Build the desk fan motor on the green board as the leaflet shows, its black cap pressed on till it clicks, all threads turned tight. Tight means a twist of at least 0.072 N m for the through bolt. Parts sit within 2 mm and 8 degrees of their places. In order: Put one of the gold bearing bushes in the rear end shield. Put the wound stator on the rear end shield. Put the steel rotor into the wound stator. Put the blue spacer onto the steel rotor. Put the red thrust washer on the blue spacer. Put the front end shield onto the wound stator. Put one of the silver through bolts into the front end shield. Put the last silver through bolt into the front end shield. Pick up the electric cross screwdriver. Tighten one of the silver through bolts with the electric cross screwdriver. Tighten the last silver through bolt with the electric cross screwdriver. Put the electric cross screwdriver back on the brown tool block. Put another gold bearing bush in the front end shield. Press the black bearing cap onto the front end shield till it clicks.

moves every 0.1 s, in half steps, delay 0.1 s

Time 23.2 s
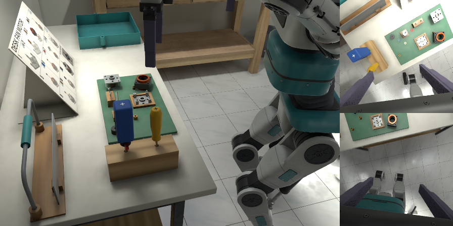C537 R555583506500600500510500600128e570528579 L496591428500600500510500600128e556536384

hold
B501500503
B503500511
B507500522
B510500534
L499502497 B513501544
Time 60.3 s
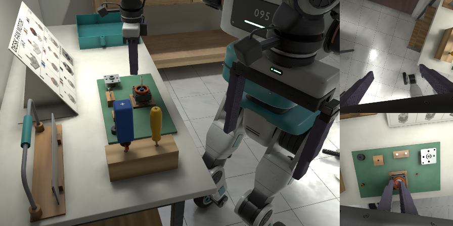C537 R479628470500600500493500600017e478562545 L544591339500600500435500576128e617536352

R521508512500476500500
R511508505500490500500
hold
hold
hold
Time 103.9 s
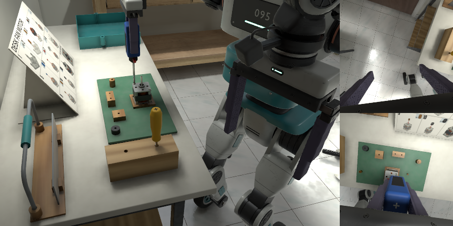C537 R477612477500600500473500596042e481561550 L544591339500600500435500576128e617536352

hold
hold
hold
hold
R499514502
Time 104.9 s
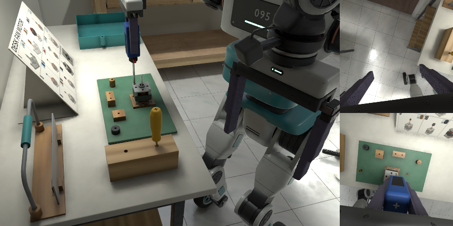C537 R477612477500600500471500596042e481561550 L544591339500600500435500576128e617536352

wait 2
R500510500500502500500
R500504500500500500500
R499502502500498500500
R499498502500496500500
R500494500
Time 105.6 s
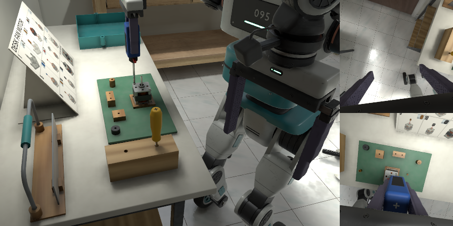C537 R477612477500600500470500595042e481561550 L544591339500600500435500576128e617536352

R500488500
R500482500502502501500
R500482500500504500500
R500488500
hold
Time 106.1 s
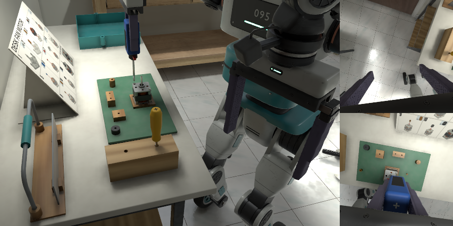C537 R477609477500600500471500596042e481560549 L544591339500600500435500576128e617536352

hold
hold
hold
R501488494
R501478485
R501482461
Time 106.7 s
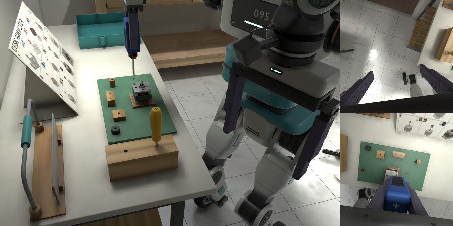C537 R477608476500600500471500596042e481560549 L544591339500600500435500576128e617536352

R501492434e478466439
R501498410e476458420
R501498396500502500500
R503500393
R503500393
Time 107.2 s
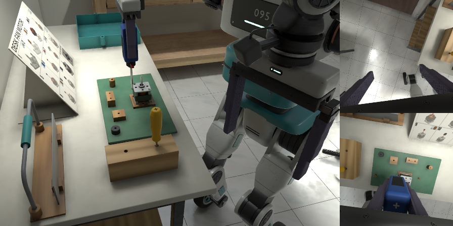C537 R477606454501600501472499596042e475551530 L544591339500600500435500576128e617536352

R503498393
R501498392497502501500e504482400
R501498392e511484399
R500498394e515494399
R500498394e522498398
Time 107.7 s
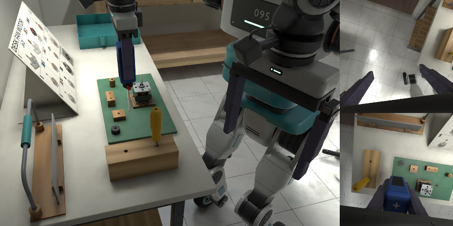C537 R478606424501600501473499596042e475546501 L544591339500600500435500576128e617536352

R502498394e531500397
R502498399
R501498410499502502500
R498498435
R498498462
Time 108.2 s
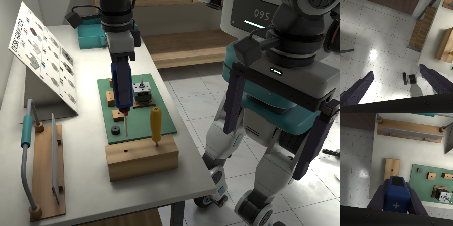C537 R478606397501600501473499596042e484547473 L544591339500600500435500576128e617536352

R497498483
R498498495497500501500
hold
hold
hold
